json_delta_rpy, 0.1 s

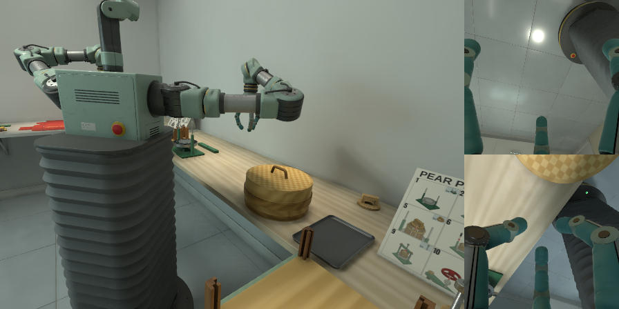R 273 -446 307, -1 0 -100, -73 68 0, 40, tips 0 -28 147, 24 14 147, -24 14 147. L 377 299 350, 0 0 -100, 0 -100 0, 142, tips 0 82 147, 71 -41 147, -71 -41 147. Base. Camera -705 -513 490, 94 13 -30, 15 -99 5

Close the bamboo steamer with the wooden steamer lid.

{"right": {"position": {"x": -0.4, "y": 0.0, "z": 0.3}}}
